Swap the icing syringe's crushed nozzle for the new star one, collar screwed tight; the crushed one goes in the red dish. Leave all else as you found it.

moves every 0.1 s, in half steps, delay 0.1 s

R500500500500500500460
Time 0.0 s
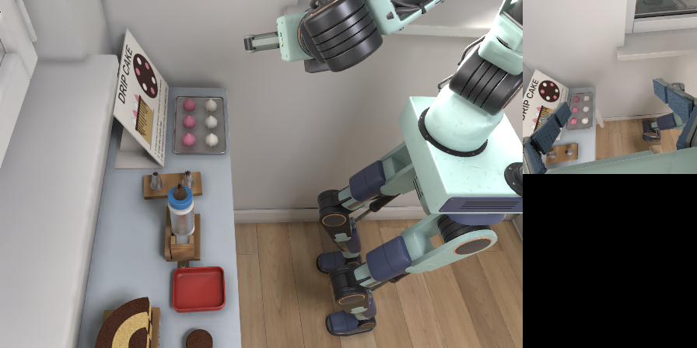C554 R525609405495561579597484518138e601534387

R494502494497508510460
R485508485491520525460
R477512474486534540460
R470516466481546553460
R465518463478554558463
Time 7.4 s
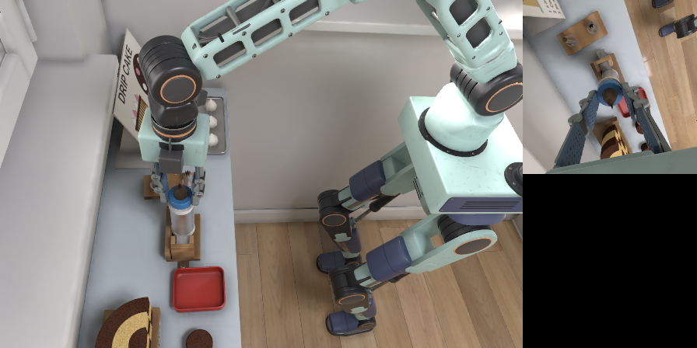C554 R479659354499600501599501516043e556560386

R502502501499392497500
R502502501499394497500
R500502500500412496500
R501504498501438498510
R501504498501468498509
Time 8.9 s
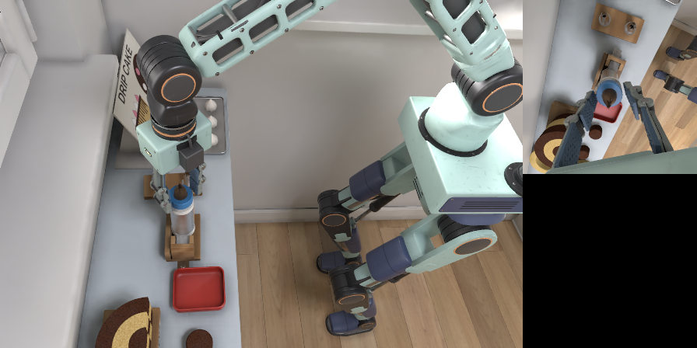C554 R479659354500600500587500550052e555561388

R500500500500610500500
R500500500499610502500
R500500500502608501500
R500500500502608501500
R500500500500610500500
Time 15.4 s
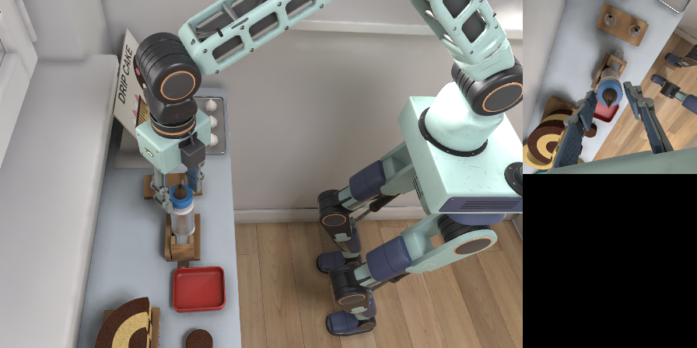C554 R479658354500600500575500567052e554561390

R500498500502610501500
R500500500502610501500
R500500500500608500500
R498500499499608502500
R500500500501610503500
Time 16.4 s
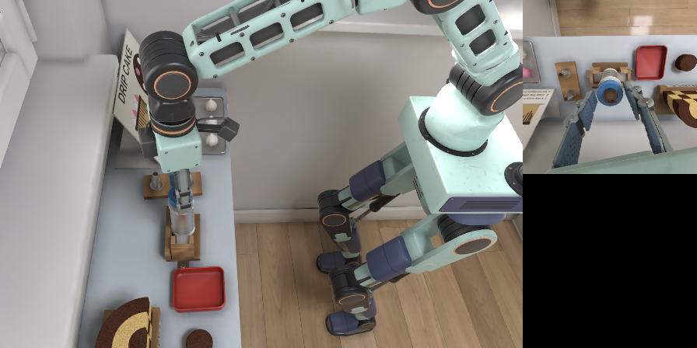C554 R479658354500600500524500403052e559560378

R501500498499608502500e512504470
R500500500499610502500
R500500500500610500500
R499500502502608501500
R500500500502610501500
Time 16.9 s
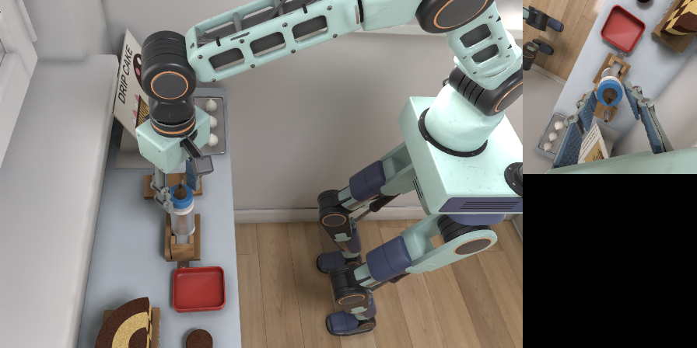C554 R479658354500600500430500429052e561561370

R501500498500610500500
R500500500499610502500
R499498502501610503500
R500498500502606501500
R500500500500586500500
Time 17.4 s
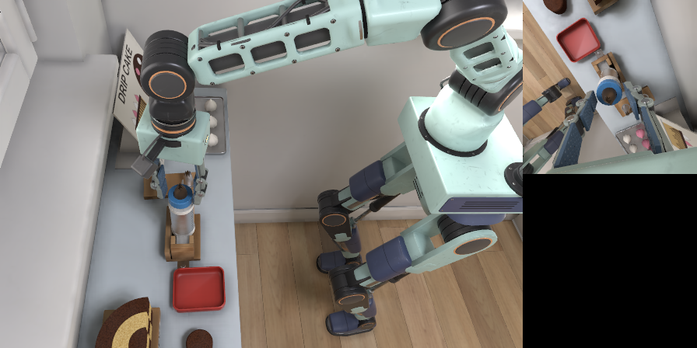C554 R479658354500600500405500532052e563564362

R500502500500562500500
R500500500500534500500
hold
hold
R502500501500500500460
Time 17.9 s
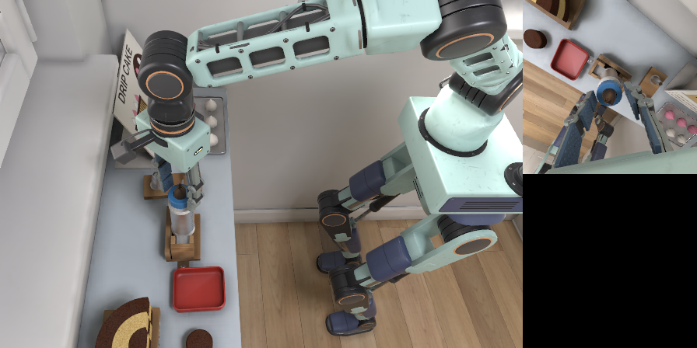C554 R479658354500600500419500558052e563565361

R500500500500500500460
R500500500500500500460
R499500502500500500460
R500500500500496500490
R500500500500476500490
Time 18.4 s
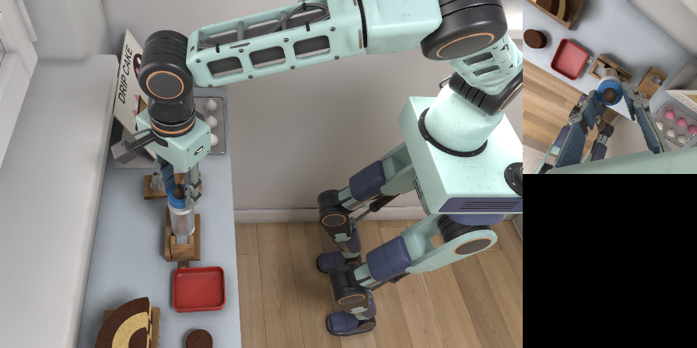C554 R479658354500600500419500558042e563565361

R500500500500452500490
R500500500500424500500
R500500500500402500500
R500500500501392498500
R500500500501392498500
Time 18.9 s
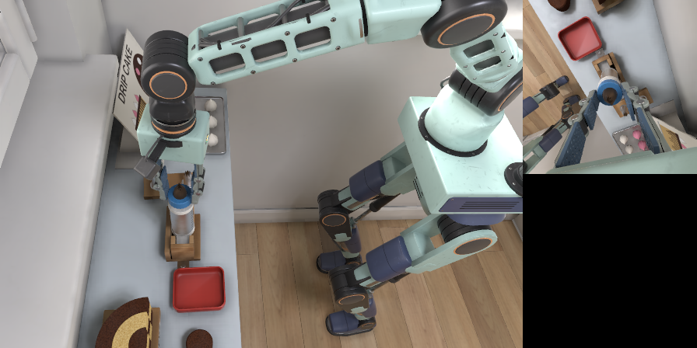C554 R479658354499600500401499488042e562563366

R500500500499390497500e492494519
R502502501499392497500
R502502501501392498500
R502502501501390498500
R500502500502390496500
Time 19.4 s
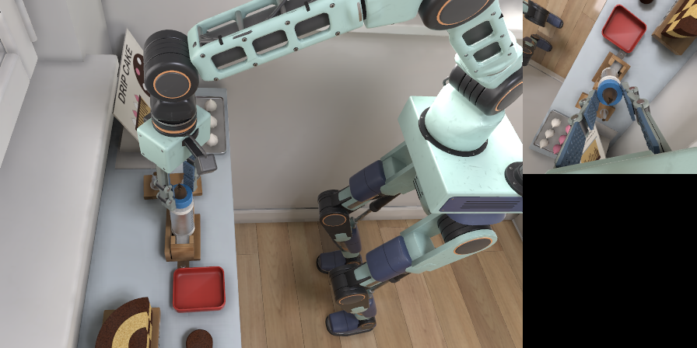C554 R479658354499600499459499409042e561560372

R500502500502390496500
R502502501502390496500
R502502501501392498500
R500502500501390498500
R500502500501392498500
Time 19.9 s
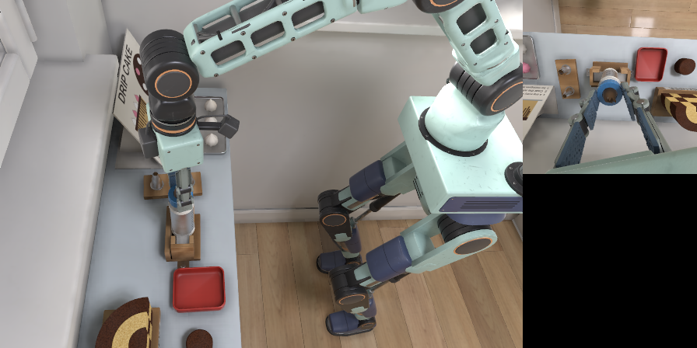C554 R479658354500600500557500418042e558560379

R500502500501392498500
R500502500500390500500
R500502500498390499500
R500502500499390497500
R500502500499390497500
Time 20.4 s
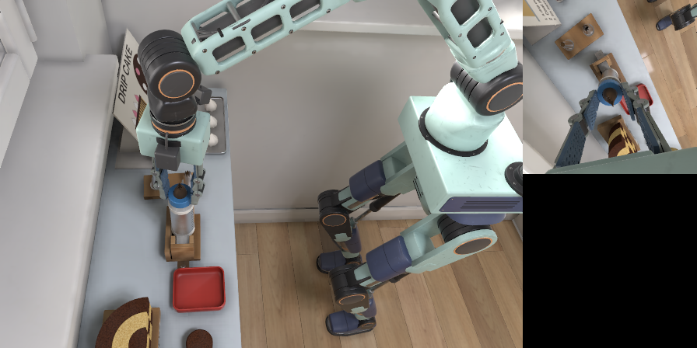C554 R479657354500600500600500506042e556560386

R500502500499390497500
R500502500498392499500e493506517
R500502500498394499500
R500504500500414500500
R500504500501438498510
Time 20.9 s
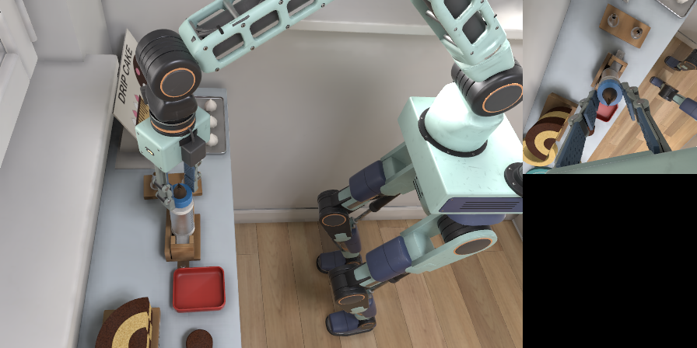C554 R479657354500600500553500585042e554561391

R500504500501466498500
R500502500500488500500
hold
hold
hold
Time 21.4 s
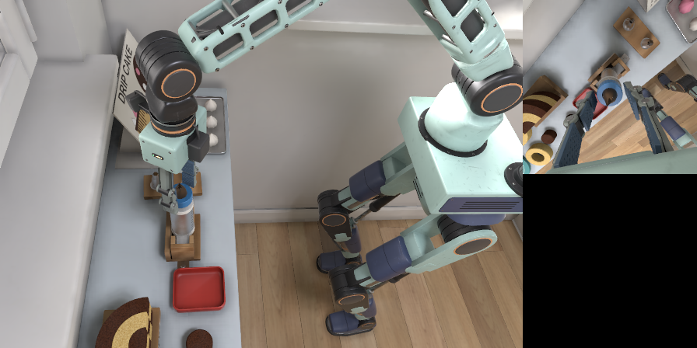C554 R479658354500600500539500592053e554561392

R500500500500524500500
R500500500500550500500
R500500500500576500500
R500500500500598500500
R500500500502608501500
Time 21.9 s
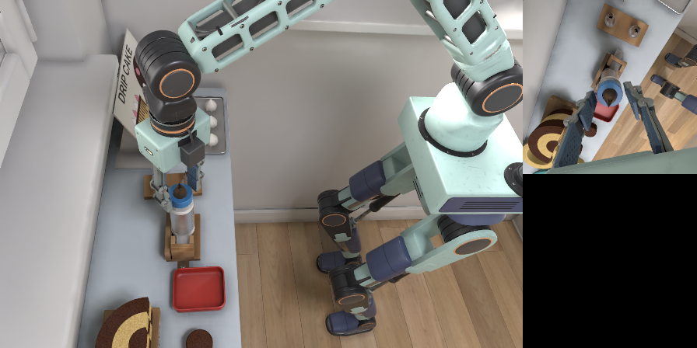C554 R479658354500600500581500559053e555561389

R500500500502610501500
R500500500502610501500
R500500500500610500500
R500500500499610502500
R500500500502608501500
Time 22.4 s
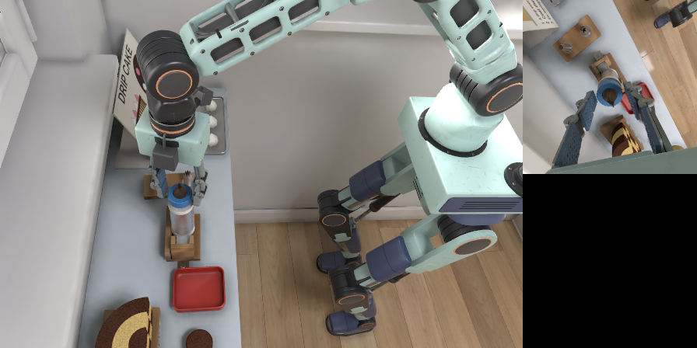C554 R479658354500600500592500461053e557560382

R500498500502608501500
R498500499500610500500
R500500500499610502500
R500500500502610501500
R502500501502610501500
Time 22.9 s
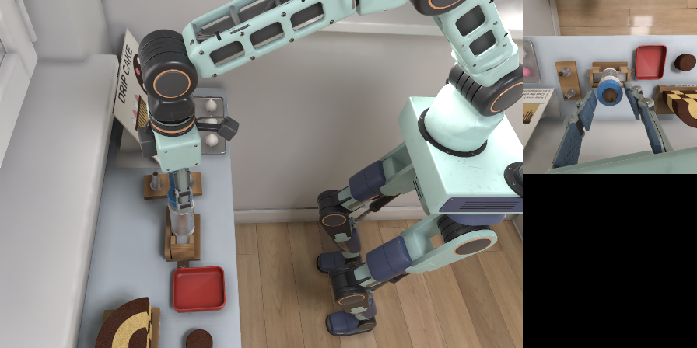C554 R479658354500600500514500401053e559560376

R499500502500608500500
R501500503499608502500
R500500500502610501500
R501498498502608501500
R500500500502610501500
